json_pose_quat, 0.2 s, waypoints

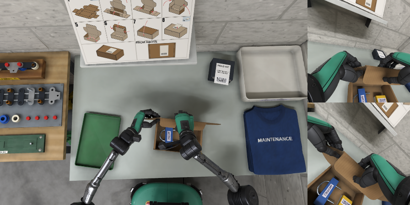R 613 7 203, 10 1 -99, 99 10 10, 19, tips 17 29 124, 21 63 126, 4 61 125, -13 58 122, -27 58 109. L 626 102 197, 13 -81 -57, -99 -16 0, 0, tips 16 -41 122, 21 -53 124, 4 -56 124, -12 -58 122, -28 -60 109. Base. Camera 494 113 1211, 20 1 -98, 3 -100 0
{"right": {"position": [0.613, 0.007, 0.203], "rotation": [0.033, 0.669, 0.742, 0.039], "gripper": 0.019, "thumb": [0.017, 0.029, 0.124], "index": [0.021, 0.063, 0.126], "middle": [0.004, 0.061, 0.125], "ring": [-0.013, 0.058, 0.122], "little": [-0.027, 0.058, 0.109]}, "left": {"position": [0.626, 0.102, 0.197], "rotation": [0.300, 0.674, -0.575, 0.353], "gripper": 0.000, "thumb": [0.016, -0.041, 0.122], "index": [0.021, -0.053, 0.124], "middle": [0.004, -0.056, 0.124], "ring": [-0.012, -0.058, 0.122], "little": [-0.028, -0.060, 0.109]}, "base": [0.000, 0.000, 0.000]}

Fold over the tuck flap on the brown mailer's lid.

{"right": {"position": [0.609, 0.005, 0.236], "rotation": [0.058, 0.664, 0.743, 0.069], "gripper": 0.016, "thumb": [0.017, 0.030, 0.123], "index": [0.021, 0.062, 0.125], "middle": [0.004, 0.060, 0.124], "ring": [-0.013, 0.057, 0.122], "little": [-0.027, 0.059, 0.109]}, "left": {"position": [0.626, 0.103, 0.195], "rotation": [0.300, 0.676, -0.574, 0.351], "thumb": [0.016, -0.040, 0.122], "index": [0.021, -0.054, 0.124], "middle": [0.004, -0.057, 0.124], "ring": [-0.012, -0.059, 0.122], "little": [-0.028, -0.061, 0.109]}}
